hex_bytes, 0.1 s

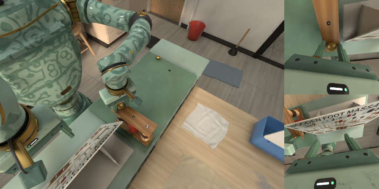R -191 361 80, 0 100 0, -58 0 -82, 80. L -62 501 271, 0 100 0, -83 0 -56, 40. Base. Camera 1552, 4 84 55, 100 -4 0

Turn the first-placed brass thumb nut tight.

80080080080080080045D80080180080E7F854FA3B800800800
